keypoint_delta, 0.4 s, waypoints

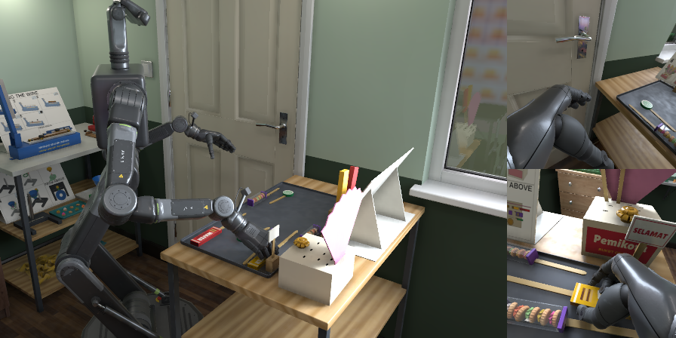R 63 770 1312, 33 87 37, 78 -3 -63, 21, tips 17 20 124, 15 68 125, 7 43 73, -10 40 65, -21 39 59. L -122 649 1942, 53 71 -47, -73 10 -67, 96, tips 15 12 123, 21 -106 124, 4 -106 125, -13 -107 122, -28 -104 102. Base. Camera 789, 1 35 94, 100 -2 0

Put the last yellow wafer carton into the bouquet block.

R497493501514499490490499509t499507499i501495499m500500496r500500496l500500496 L500500500500500500500500500 B500500500
